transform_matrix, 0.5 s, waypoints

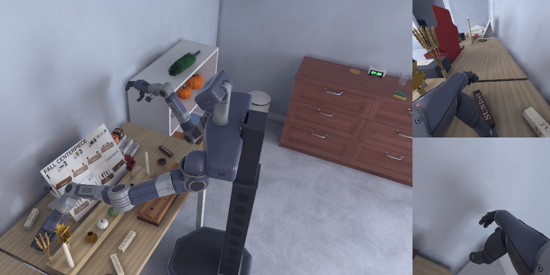R 595 -389 319, 58 -21 -79, 77 -16 61, 70, tips 15 4 125, 24 89 125, 6 90 125, -10 40 66, -21 39 60. L 717 414 49, 51 19 -84, 13 -98 -14, 96, tips 15 23 117, 21 -116 117, 4 -117 119, -13 -118 115, -28 -115 94. Base. Camera -110 1147 1355, 13 -77 -63, -97 -22 6
right matrix: 0.255 0.774 0.580 0.595 0.964 -0.159 -0.211 -0.389 -0.071 0.613 -0.787 0.319; gripper: 0.070; thumb: 0.015 0.004 0.125; index: 0.024 0.089 0.125; middle: 0.006 0.090 0.125; ring: -0.010 0.040 0.066; little: -0.021 0.039 0.060
left matrix: 0.849 0.132 0.512 0.717 0.040 -0.982 0.187 0.414 0.527 -0.138 -0.838 0.049; gripper: 0.096; thumb: 0.015 0.023 0.117; index: 0.021 -0.116 0.117; middle: 0.004 -0.117 0.119; ring: -0.013 -0.118 0.115; little: -0.028 -0.115 0.094
base: 0.000 0.000 0.000

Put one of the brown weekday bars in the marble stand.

right matrix: 0.255 0.774 0.580 0.595 0.964 -0.160 -0.211 -0.389 -0.071 0.613 -0.787 0.319; index: 0.024 0.090 0.125; little: -0.021 0.039 0.059
left matrix: 0.848 0.132 0.514 0.722 0.033 -0.980 0.197 0.413 0.530 -0.150 -0.835 0.022; thumb: 0.015 0.024 0.116; index: 0.021 -0.116 0.118; little: -0.028 -0.115 0.095
